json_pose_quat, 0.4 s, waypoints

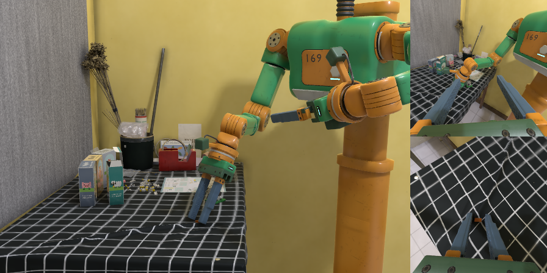R 453 -97 18, 49 1 -87, 1 -100 0, 27. L 366 100 273, -29 -94 -20, -94 23 25, 80. Camera 1075 654 378, -64 -75 -18, -76 65 0
{"right": {"position": [0.453, -0.097, 0.018], "rotation": [0.003, -0.968, -0.004, -0.252], "gripper": 0.027}, "left": {"position": [0.366, 0.100, 0.273], "rotation": [0.552, 0.538, -0.559, 0.306], "gripper": 0.080}}

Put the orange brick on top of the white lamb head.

{"right": {"position": [0.453, -0.096, 0.018], "rotation": [0.002, -0.968, -0.004, -0.251], "gripper": 0.000}}
